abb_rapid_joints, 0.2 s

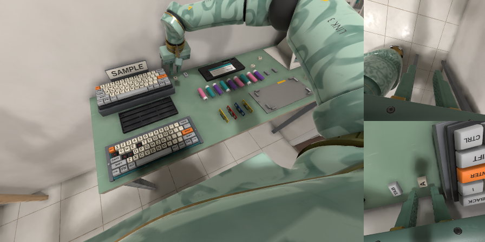R joints 112 28 -116 77 -106 77 -153, 640 -194 44, 17 0 -99, 3 100 0, 23. L joints -20 74 48 127 142 -140 -9, 340 452 121, 0 0 -100, 100 1 0, 30. Torso joints 224. Base. Head -24 60. Camera 178 -27 440, 46 -20 -87, -40 -92 0
T_ROB_R: MoveAbsJ [112.4,28.3,-115.6,76.6,-105.6,76.5,-152.9], vmax, fine, tool0;
T_ROB_R: g_MoveTo 23.0;
T_ROB_L: MoveAbsJ [-19.7,73.8,48.1,127.5,141.7,-140.3,-8.6], vmax, fine, tool0;
T_ROB_L: g_MoveTo 30.0;
Set_torso [224.2];
Set_base [0.0,0.0,0.0];
Set_head [-23.7,60.1];

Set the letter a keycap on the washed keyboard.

T_ROB_R: MoveAbsJ [111.3,28.0,-115.8,76.3,-106.1,75.4,-153.2], vmax, fine, tool0;
T_ROB_L: MoveAbsJ [-19.7,73.9,48.0,127.5,141.7,-140.3,-8.6], vmax, fine, tool0;
Set_base [0.0,0.2,0.0];
